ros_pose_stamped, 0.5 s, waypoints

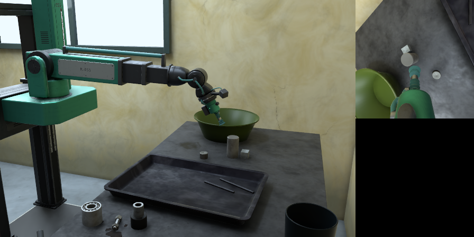R 757 64 137, 50 4 -87, -28 -94 -21, 40. Camera 1017 -1131 508, -33 90 -28, 94 34 0
pose: {position: {x: 0.7573, y: 0.0637, z: 0.1367}, orientation: {x: -0.952, y: 0.167, z: -0.249, w: 0.066}}
gripper: {position: 0.0400}

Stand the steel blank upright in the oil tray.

pose: {position: {x: 0.7593, y: 0.0898, z: 0.1365}, orientation: {x: -0.951, y: 0.167, z: -0.248, w: 0.076}}
